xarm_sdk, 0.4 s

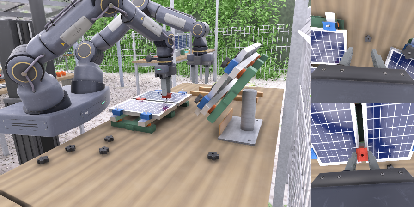R 455 135 117, 0 0 -100, 26 96 0, 29. L 596 232 148, 0 0 -100, 97 -26 0, 50. Base. Camera 671 -834 362, -26 92 -29, 97 25 -5
right.set_servo_cartesian([455.1, 135.1, 117.4, -179.8, 0.1, 164.8])
right.set_gripper_position(224)
left.set_servo_cartesian([595.8, 232.0, 148.4, 179.8, 0.2, 75.0])
left.set_gripper_position(384)
base.move(0.0, 0.0, 0.0)

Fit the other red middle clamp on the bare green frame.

right.set_servo_cartesian([455.3, 135.1, 98.9, -179.9, 0.0, 164.8])
right.set_gripper_position(1)
left.set_servo_cartesian([595.7, 232.0, 148.4, 179.8, 0.1, 75.0])
base.move(0.0, 0.2, 0.0)
